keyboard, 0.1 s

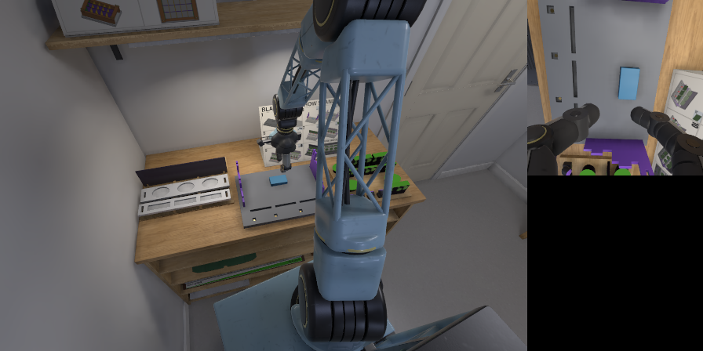R 74 724 675, -1 100 3, -22 -3 98, 38, tips 0 -31 175, 30 125 157, 0 30 178, -30 124 157. Base. Camera 1780, 0 77 64, 100 0 0

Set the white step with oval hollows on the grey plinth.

> a23 s16 x1
